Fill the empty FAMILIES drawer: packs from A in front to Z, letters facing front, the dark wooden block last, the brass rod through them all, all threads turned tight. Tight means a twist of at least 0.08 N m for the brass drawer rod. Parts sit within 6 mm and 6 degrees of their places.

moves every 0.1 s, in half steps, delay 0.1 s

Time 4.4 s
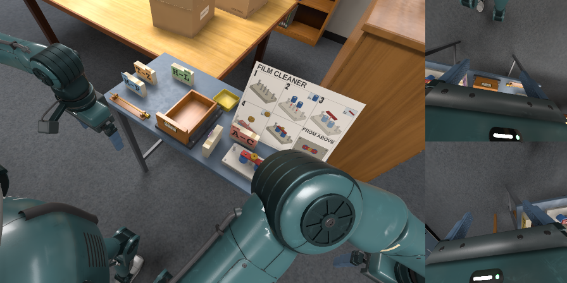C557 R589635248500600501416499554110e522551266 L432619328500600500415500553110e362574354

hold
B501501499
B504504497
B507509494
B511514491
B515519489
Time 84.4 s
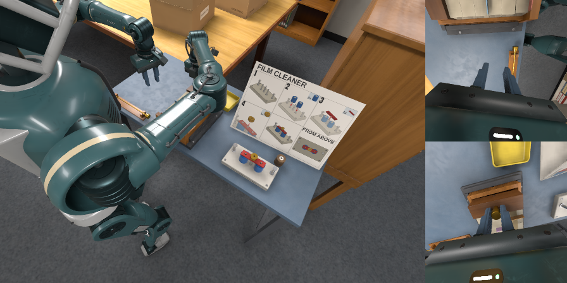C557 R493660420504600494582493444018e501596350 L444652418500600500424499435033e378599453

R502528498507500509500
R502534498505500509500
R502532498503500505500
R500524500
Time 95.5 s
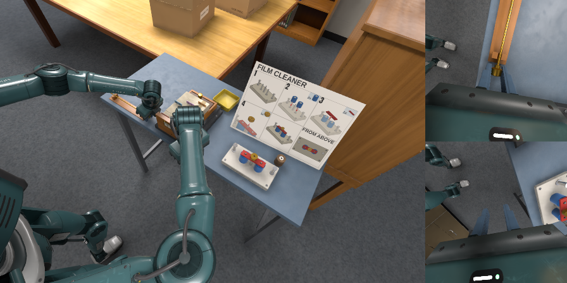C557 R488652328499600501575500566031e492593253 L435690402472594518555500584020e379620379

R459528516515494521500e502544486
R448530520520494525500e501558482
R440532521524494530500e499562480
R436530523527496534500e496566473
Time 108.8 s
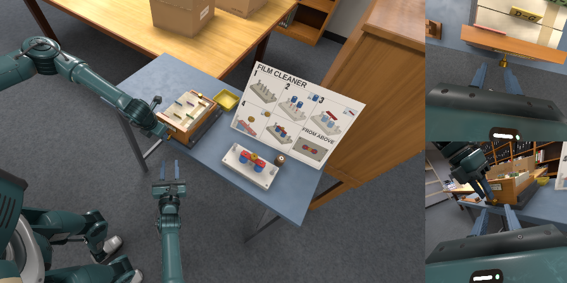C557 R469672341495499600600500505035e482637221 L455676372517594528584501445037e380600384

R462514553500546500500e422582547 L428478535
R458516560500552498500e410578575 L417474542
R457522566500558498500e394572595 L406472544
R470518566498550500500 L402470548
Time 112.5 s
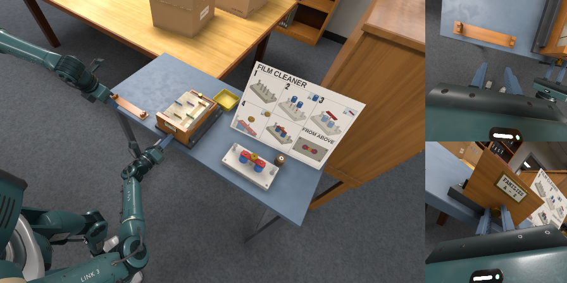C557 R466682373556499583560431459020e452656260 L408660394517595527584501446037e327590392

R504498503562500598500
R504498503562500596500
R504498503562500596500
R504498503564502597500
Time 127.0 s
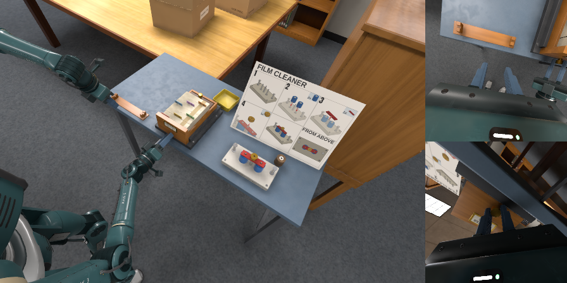C557 R467681374556499583440568541020e440663256 L408660394517595527584501446037e326591392

R502502498562500596500
R500504498562500596500
R500504498560500596500
R500504500560500596500
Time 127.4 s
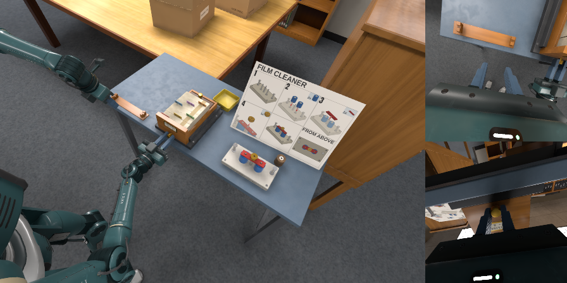C557 R467681374557499582418491556020e438664256 L408659394517595527584501445037e326591392

R498504500547500576500
R498502500525500538500
hold
hold
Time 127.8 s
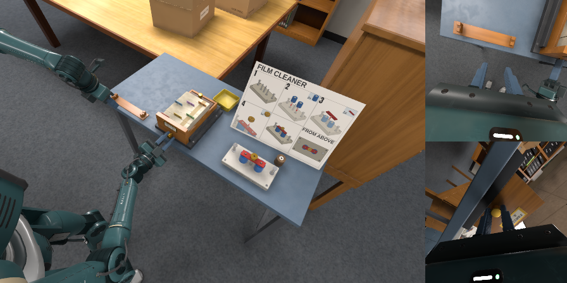C557 R467682374557499582437436543020e437664256 L408660394517595527584501445037e326591392

hold
R498502500498500500510
hold
hold
R500498502500500500500
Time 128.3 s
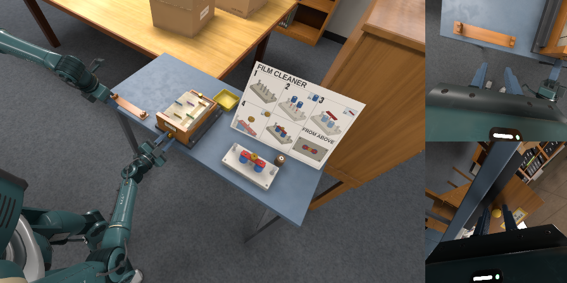C557 R467682374557500582437435543030e437664255 L408660394517595527584501446037e326591392

R500500502487500480500
R500500500462500442500e512496502
R500500500444500415500
R502500500440498406500
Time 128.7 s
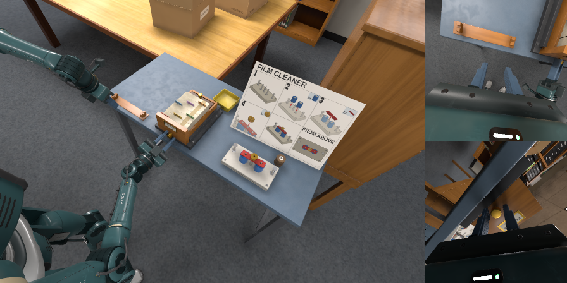C557 R467682374557500582427454550030e438664256 L408659394517595527584501446037e326591392

R502500500438498404500
R500500498438500404500
R498500500438500404500
R500500500438500404500
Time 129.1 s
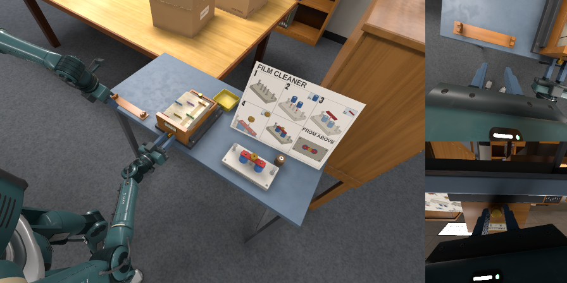C557 R467682374556500583423535553030e440663256 L408659394517595527584501446037e326591392

R502500500438500405500
R500500500438500404500
R500500500438500404500
R500500500438500404500
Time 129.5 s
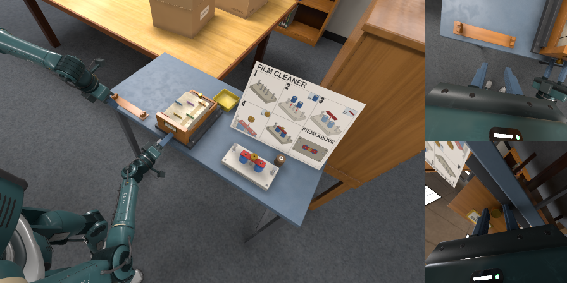C557 R467682374556500583469593521030e441663256 L408659394517595527584501446037e326591392

R500500500438500405500e518492503
R500500500438498405500
R502500498438498404500
R500500500438500404500
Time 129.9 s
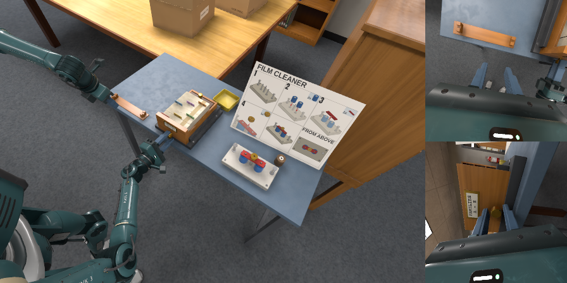C557 R467682374556500583536590475030e444661257 L408660394517595527584501446037e326591392

R500500500438500404500
R500500500438500404500
R500500500438498405500
R500500500438498405500
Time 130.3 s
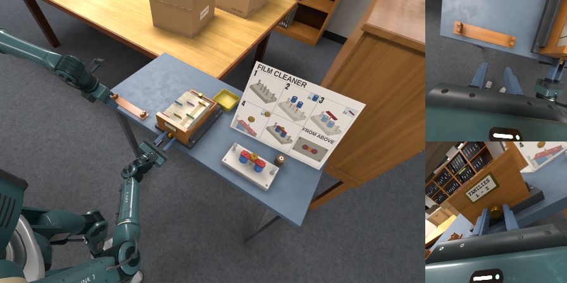C557 R467682374557500582579527445030e447660258 L408659394517595527584501446037e326591392

R502500500438500404500
R500502500438500404500
R500500500438498404500
R502500498438498405500
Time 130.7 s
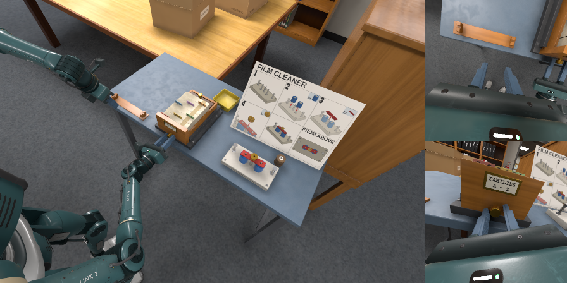C557 R467682374557500582570447452030e449658259 L408659394517595527584501446037e326591392

R500500498453500426500e517486509
R500500500477500462500
R500500500
R500500502498500500500
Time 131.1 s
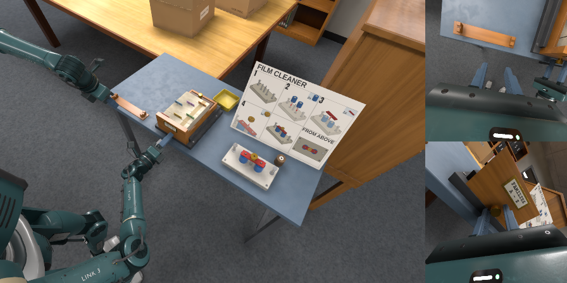C557 R467682374557500582532408478030e453656260 L408659394517595527584501446037e326590392

R500500502500500502469
hold
hold
hold
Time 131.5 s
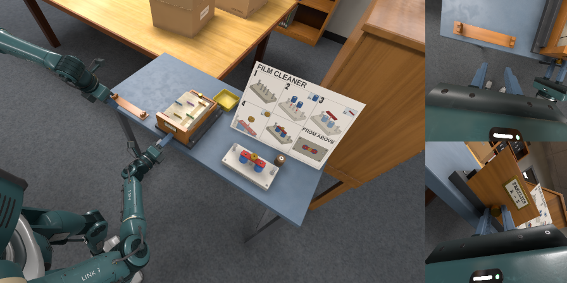C557 R467682374557500582532408478021e453656260 L408659394517595527584501446037e326590392

R498500500513500520500
R498500500538500558500
R498498500556500585500
R498498500560500594500
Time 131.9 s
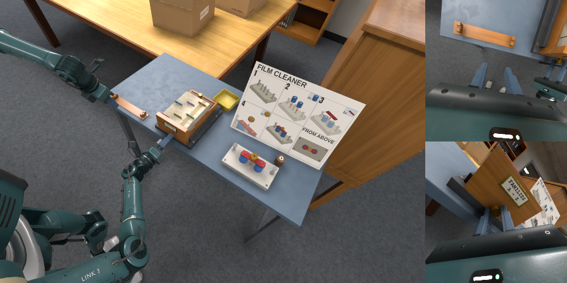C557 R467682374557500582548419467020e452657260 L408660394517595527584501445037e326590392

R498498500562500596500
R500496500562500596500
R500496500562500596500
R500496498562500596500
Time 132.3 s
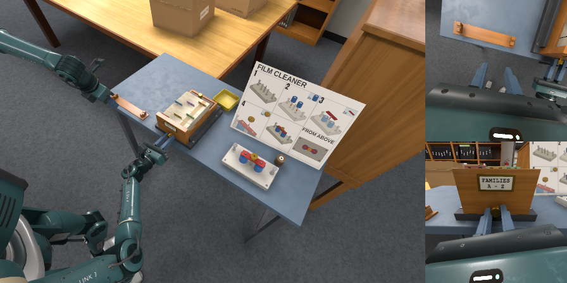C557 R467682374556500583582488444020e448659258 L408660394517595527584501445037e326590392

R500496498562502596500
R500496498562502596500
R502496498562502595500
R503496496562502596500
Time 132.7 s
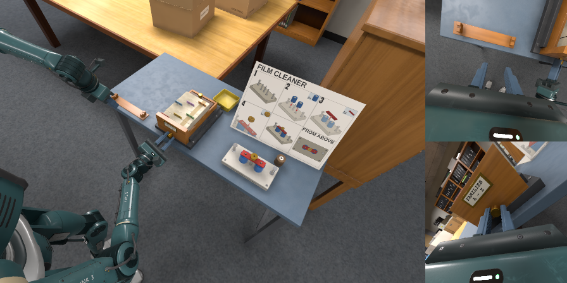C557 R467682374556501583562566457020e445661257 L408660394517595527584501446037e326590392

R503496496562502596500
R503498496562504596500e492504499
R503498496562504596500
R503500496562502596500
